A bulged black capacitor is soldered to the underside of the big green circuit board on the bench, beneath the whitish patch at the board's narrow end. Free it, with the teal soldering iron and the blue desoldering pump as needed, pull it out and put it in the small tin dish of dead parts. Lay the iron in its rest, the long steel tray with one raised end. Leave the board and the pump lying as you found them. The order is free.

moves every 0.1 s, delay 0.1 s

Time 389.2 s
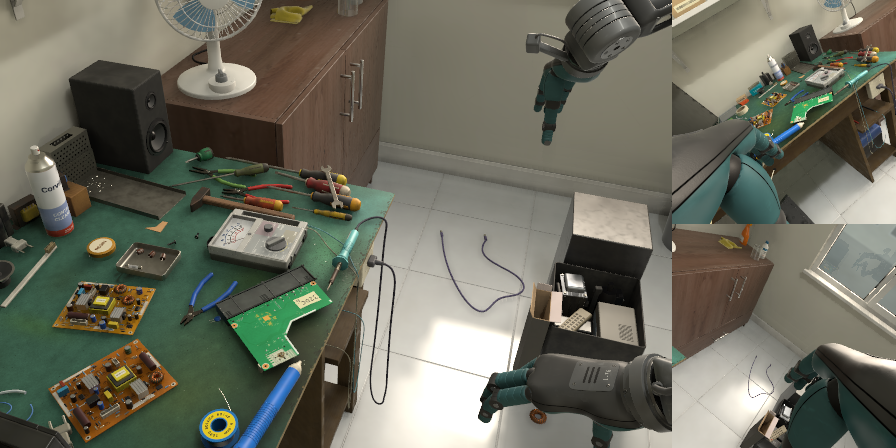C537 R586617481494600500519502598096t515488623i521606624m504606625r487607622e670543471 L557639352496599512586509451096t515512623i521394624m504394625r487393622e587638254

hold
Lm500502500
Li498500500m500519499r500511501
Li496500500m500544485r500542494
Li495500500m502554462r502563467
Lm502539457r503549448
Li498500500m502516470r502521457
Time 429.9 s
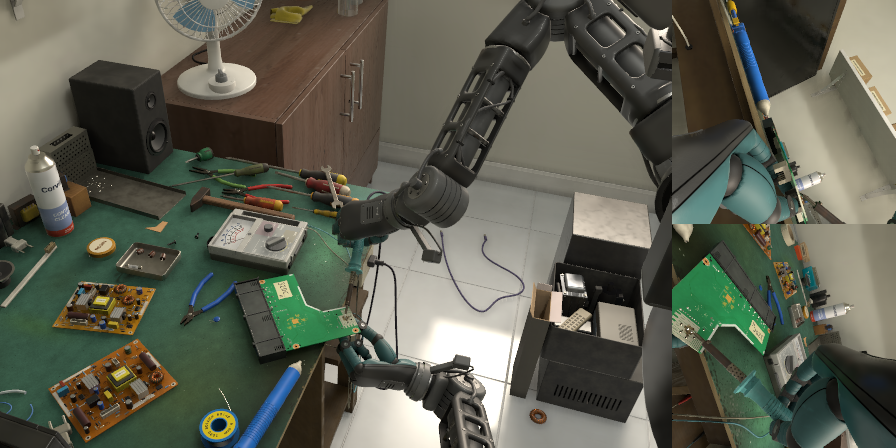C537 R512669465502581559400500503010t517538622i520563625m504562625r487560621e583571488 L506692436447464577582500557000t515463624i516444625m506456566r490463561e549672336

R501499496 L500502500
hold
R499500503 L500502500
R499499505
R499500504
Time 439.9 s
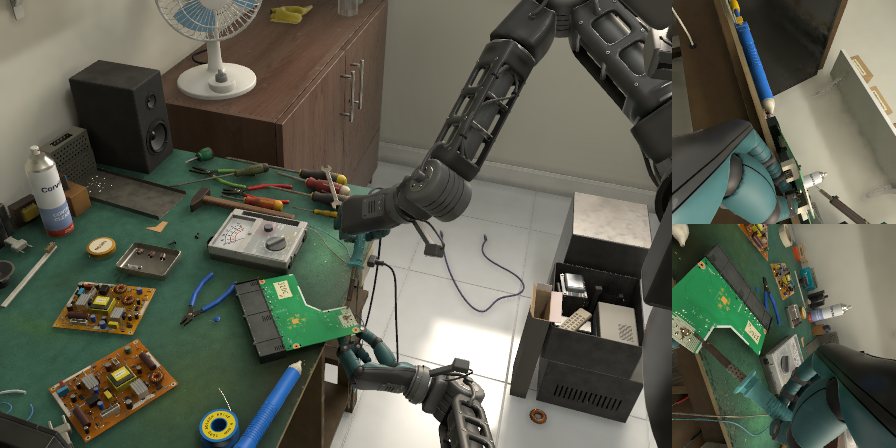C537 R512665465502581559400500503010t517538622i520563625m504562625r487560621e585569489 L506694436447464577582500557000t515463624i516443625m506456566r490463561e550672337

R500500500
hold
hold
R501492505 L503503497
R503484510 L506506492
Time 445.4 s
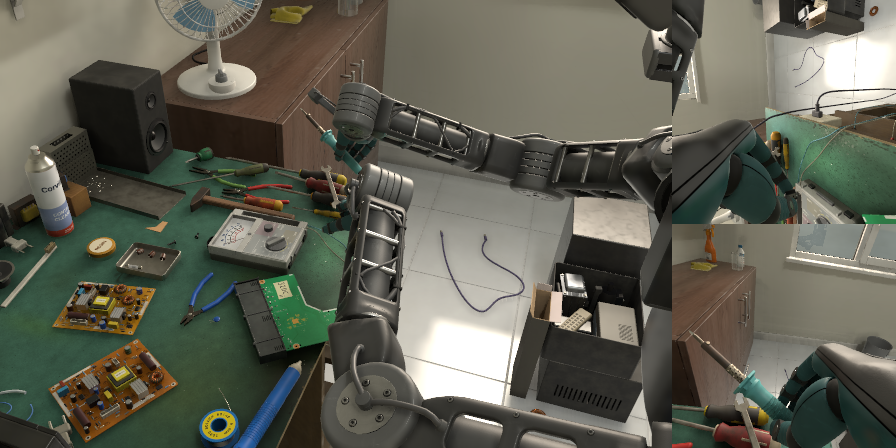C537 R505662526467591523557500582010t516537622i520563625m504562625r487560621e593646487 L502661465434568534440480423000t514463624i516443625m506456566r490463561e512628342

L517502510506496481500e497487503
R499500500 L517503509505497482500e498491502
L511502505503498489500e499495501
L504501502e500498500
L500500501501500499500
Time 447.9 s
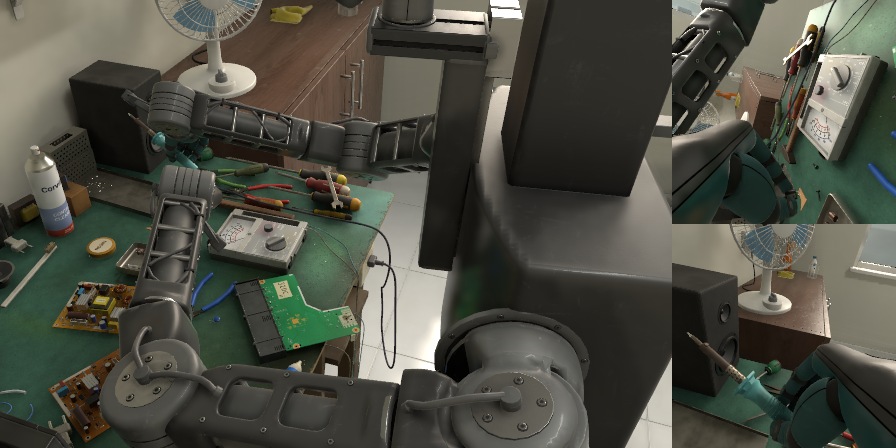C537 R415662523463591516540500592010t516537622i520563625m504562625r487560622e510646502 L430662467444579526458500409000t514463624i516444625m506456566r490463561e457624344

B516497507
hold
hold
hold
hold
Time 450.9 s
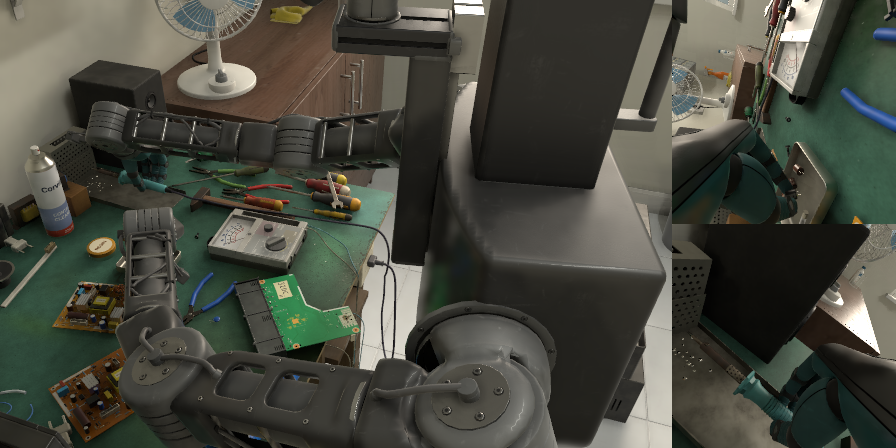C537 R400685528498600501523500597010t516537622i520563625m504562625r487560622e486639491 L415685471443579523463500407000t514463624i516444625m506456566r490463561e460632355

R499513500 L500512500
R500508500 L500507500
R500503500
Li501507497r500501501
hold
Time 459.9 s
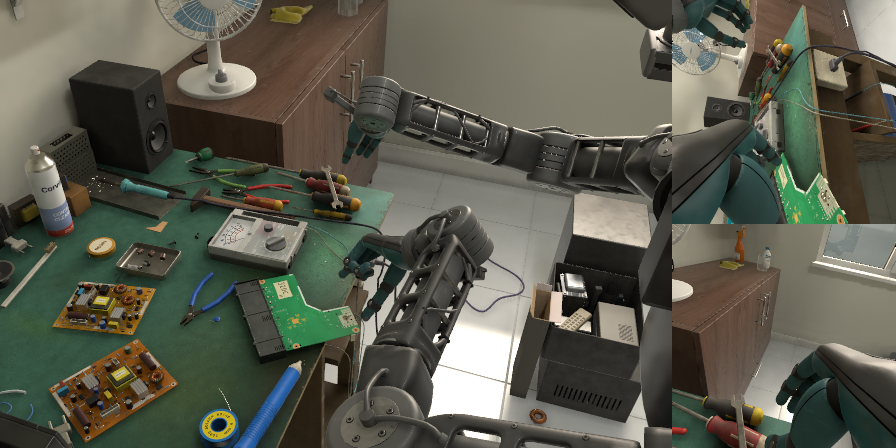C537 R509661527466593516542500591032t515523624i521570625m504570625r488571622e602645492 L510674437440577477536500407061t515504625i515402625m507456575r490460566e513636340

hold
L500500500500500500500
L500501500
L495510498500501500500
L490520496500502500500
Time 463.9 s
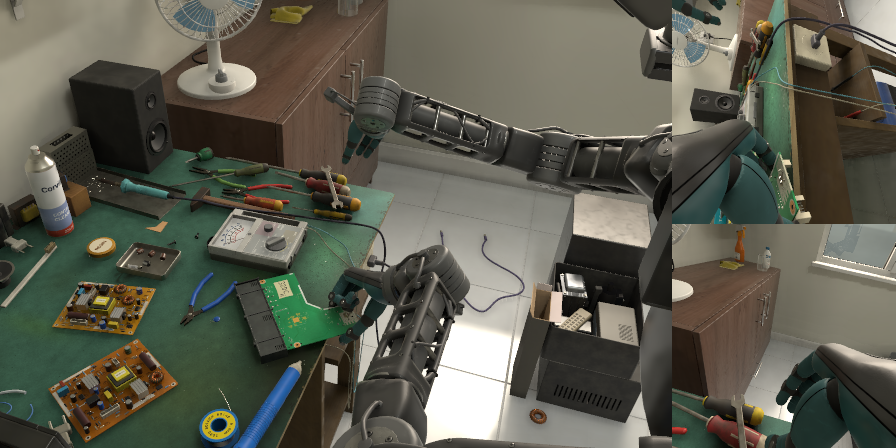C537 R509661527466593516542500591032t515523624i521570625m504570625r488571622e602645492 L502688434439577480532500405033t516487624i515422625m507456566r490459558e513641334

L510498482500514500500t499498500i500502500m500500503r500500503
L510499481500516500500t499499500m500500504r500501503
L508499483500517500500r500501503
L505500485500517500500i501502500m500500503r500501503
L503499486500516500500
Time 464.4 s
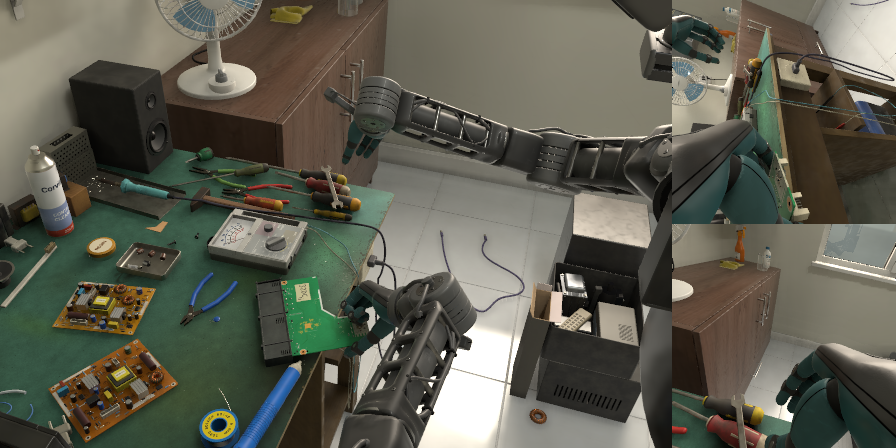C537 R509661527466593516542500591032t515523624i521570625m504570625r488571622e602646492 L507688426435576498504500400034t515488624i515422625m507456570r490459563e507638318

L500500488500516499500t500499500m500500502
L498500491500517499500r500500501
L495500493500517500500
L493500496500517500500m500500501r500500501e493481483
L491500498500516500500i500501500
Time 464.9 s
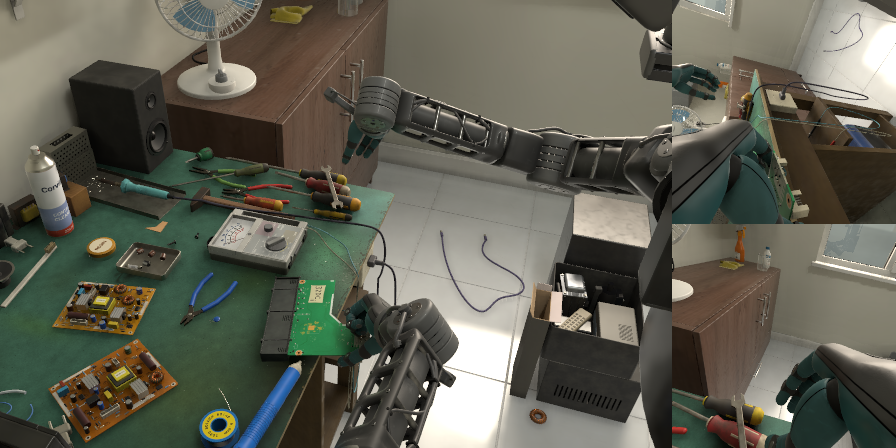C537 R509661527466593516542500591032t515523624i521570625m504570625r488571622e602645492 L506688422438576517474500403034t516488624i515422625m507456572r490460564e503631306

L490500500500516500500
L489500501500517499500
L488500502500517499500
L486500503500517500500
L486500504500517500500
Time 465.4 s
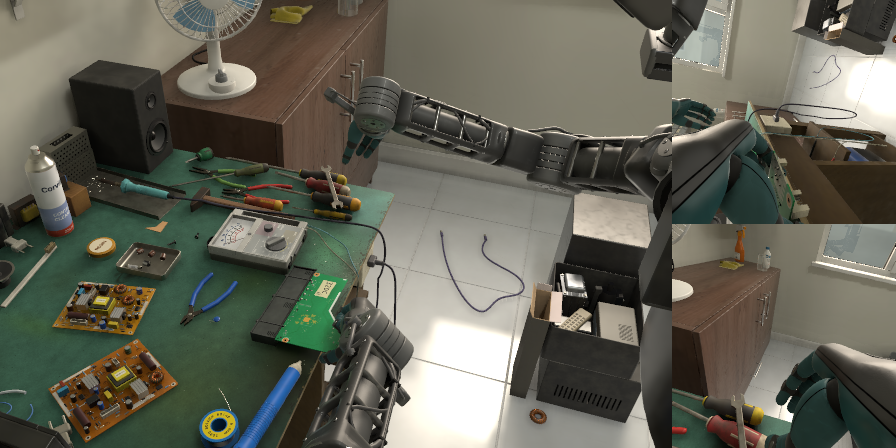C537 R509661527466593516542500591032t515523624i521570625m504570625r488571622e602645492 L500688423446576534446500416034t516488624i515422625m507456573r490460565e500618304

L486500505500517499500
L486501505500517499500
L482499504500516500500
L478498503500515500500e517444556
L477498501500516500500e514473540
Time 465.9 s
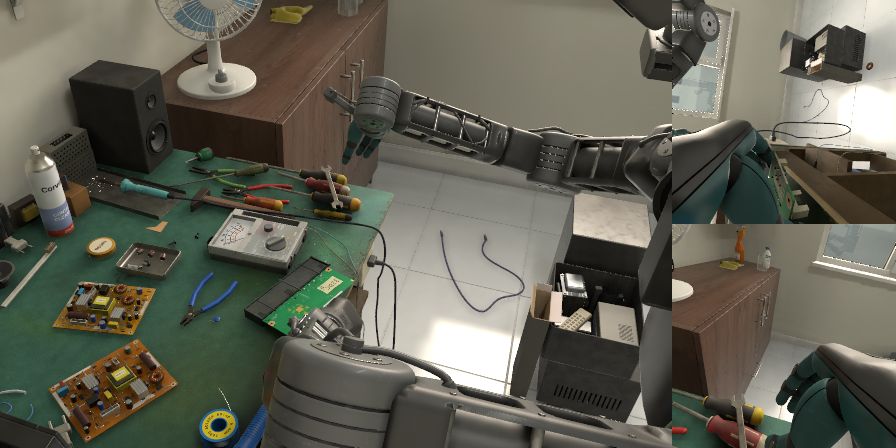C537 R509661527466593516542500591032t515523624i521570625m504570625r488571622e602645492 L491687426458576549424500435034t516488624i515422625m507456573r490460565e502588325

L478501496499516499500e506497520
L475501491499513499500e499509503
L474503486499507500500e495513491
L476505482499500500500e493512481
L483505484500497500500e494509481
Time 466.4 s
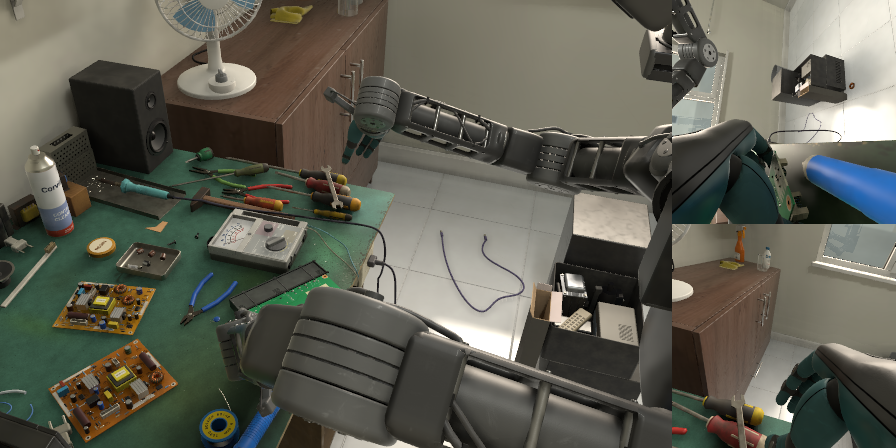C537 R509661527466593516542500591032t515523624i521570625m504570625r488571622e602645492 L479688421467577555414500449034t515488624i515422625m507456573r490460565e502590326

Le497505489
L499501498500499500500
hold
hold
L500500500
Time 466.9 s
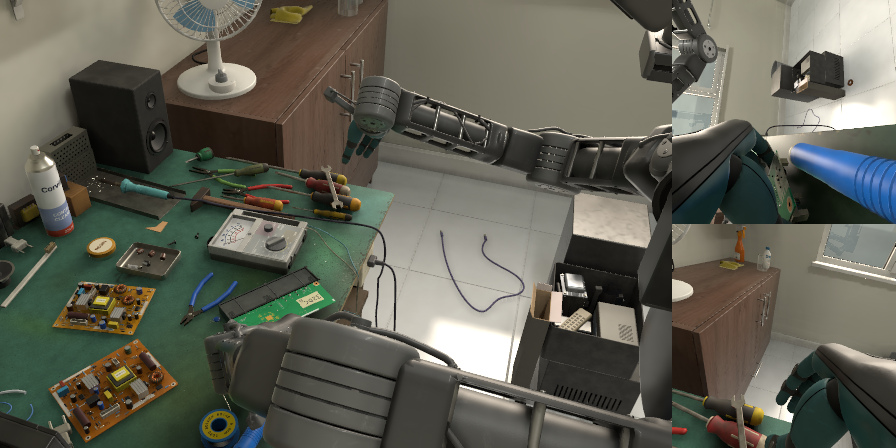C537 R509661527466593516542500591032t515523624i521570625m504570625r488571622e602646492 L477689419466577554415500447034t514488624i515422625m507456573r490460565e501591323

Lt501500500i499500500
Lt501500500i499500500
Lt500501500i500499500
Lt500503500i501497500
Lt500506500i501495500
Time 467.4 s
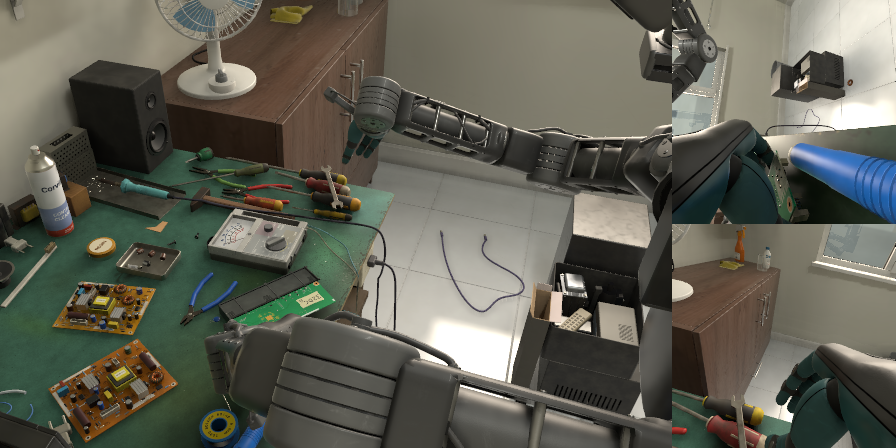C537 R509661527466593516542500591032t515523624i521570625m504570625r488571622e602646492 L477689419466577554415500447036t514489624i515421625m507456573r490460565e501591323

Lt500518500i500482500m500500501r500500501
Lt500520500i500480500
Lt501511500i500483499
Lt501502500i500495499
Li500501500
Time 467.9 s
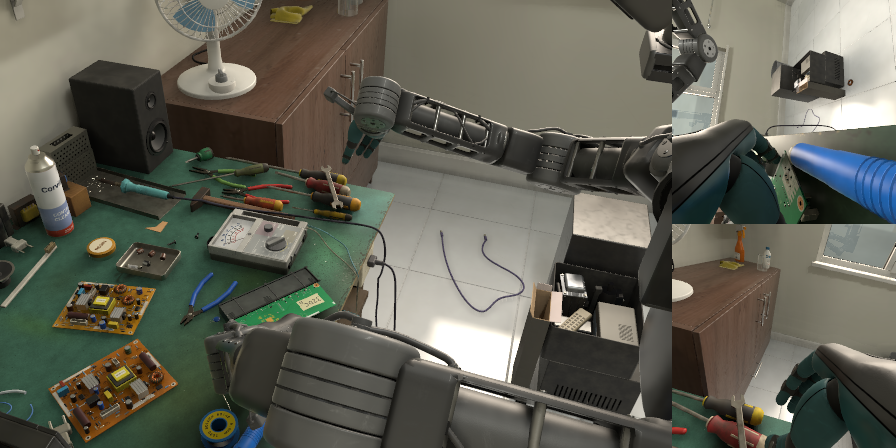C537 R509661527466593516542500591032t515523624i521570625m504570625r488571622e602646492 L477689419466577554415500447065t515508624i515399625m507456574r490460565e501591323

Li500501500
hold
hold
L500489500e500494495
L500477499e500487489
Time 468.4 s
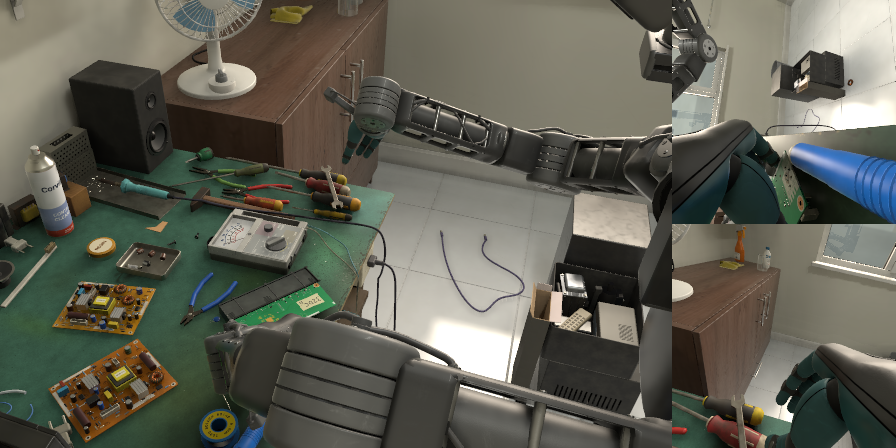C537 R509661527466593516542500591032t515523624i521570625m504570625r488571622e602646492 L477688419466577554415500447062t515507624i515404627m507456574r490460565e501591322

L504467492e500480479
L509464485e501477470
L513461478e503475462
L515460475e506474461
L516459475e510472462
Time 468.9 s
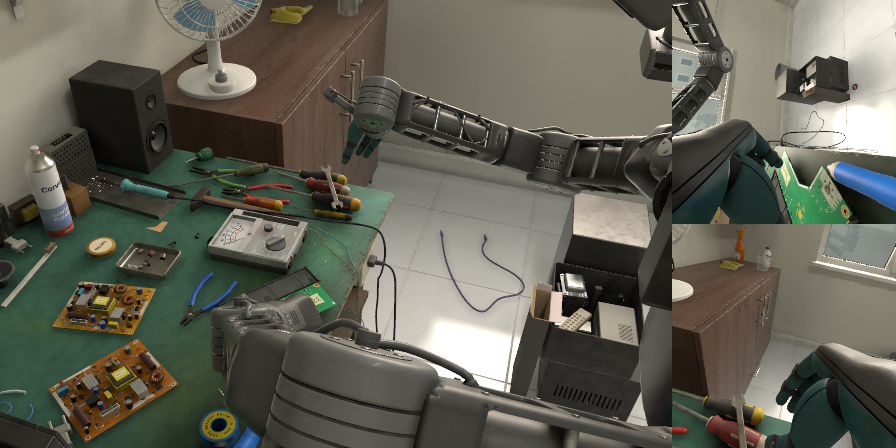C537 R509661527466593515542500591032t515523624i521570625m504570625r488571622e602645492 L482668410466577554415500447062t515507624i515404627m507456574r490460565e503578306

L515462476e512474466
L510475485
L504491494
hold
hold
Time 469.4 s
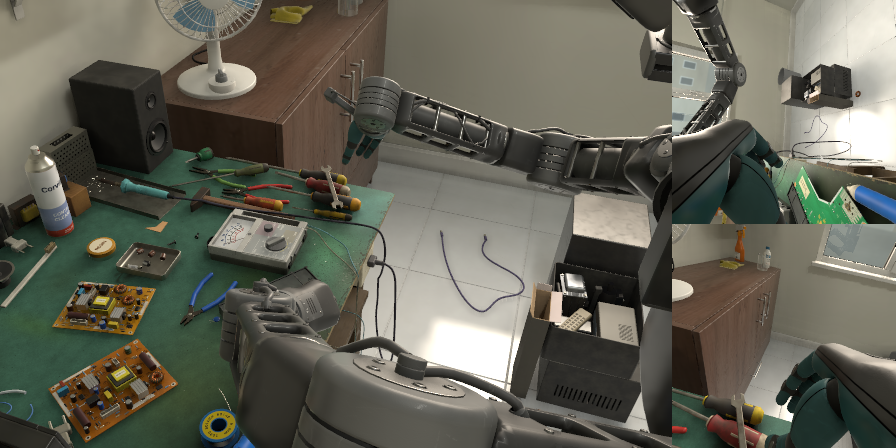C537 R509661527466593516542500591032t515523624i521570625m504570625r488571622e602646492 L486658404466577554415500447062t515507624i515404627m507456574r490460565e506571297

hold
hold
hold
L499501500
hold
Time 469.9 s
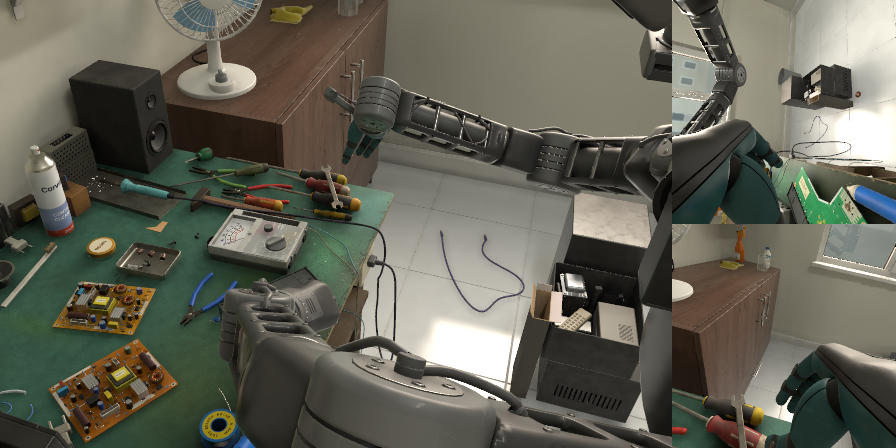C537 R509661527466593516542500591032t515523624i521570625m504570625r488571622e602646492 L486658404466577554415500447062t515507624i515404627m507456574r490460565e506571297

hold
hold
hold
hold
hold
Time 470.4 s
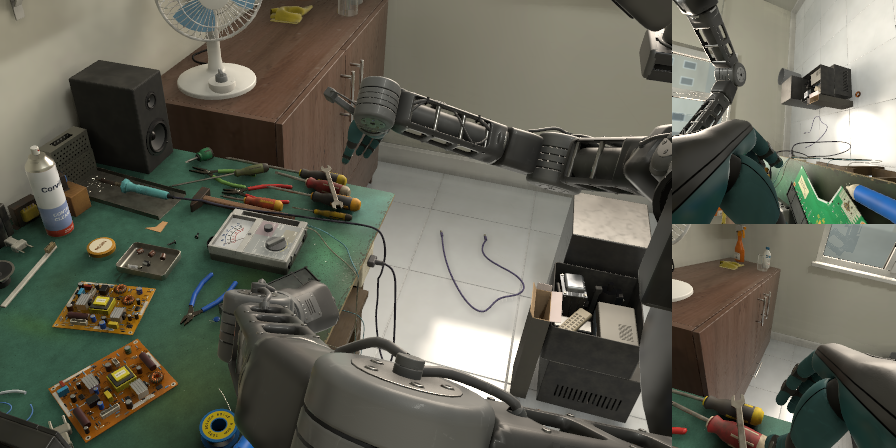C537 R509661527466593516542500591032t515523624i521570625m504570625r488571622e602646492 L486658404466577554415500447062t515507624i515404627m507456574r490460565e506571297

hold
hold
hold
hold
hold
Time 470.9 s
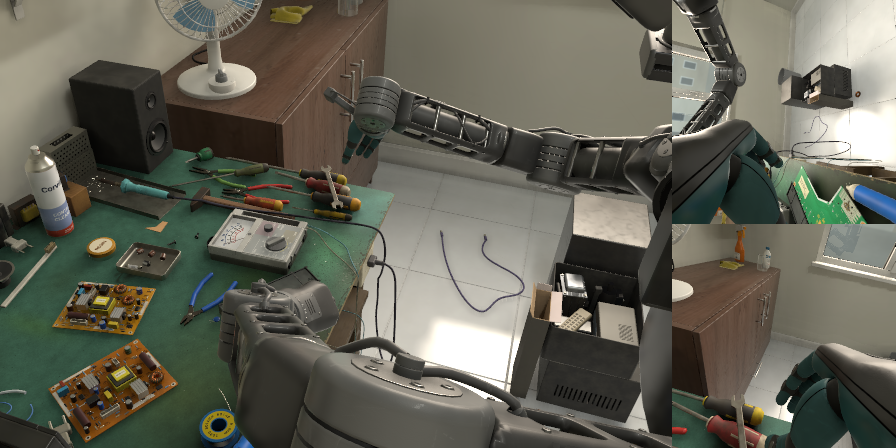C537 R509661527466593516542500591032t515523624i521570625m504570625r488571622e602646492 L486658404466577554415500447062t515507624i515404627m507456574r490460565e506571297

hold
hold
hold
hold
hold
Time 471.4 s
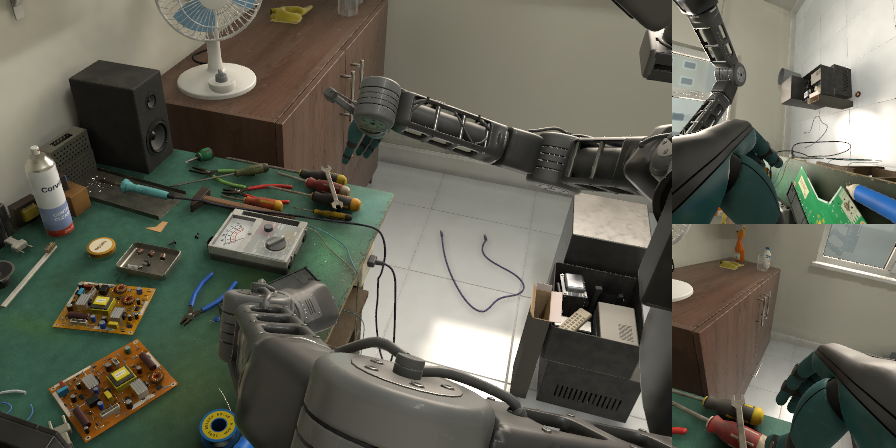C537 R509661527466593516542500591032t515523624i521570625m504570625r488571622e602646492 L486658404466577554415500447062t515507624i515404627m507456574r490460565e506571297

done
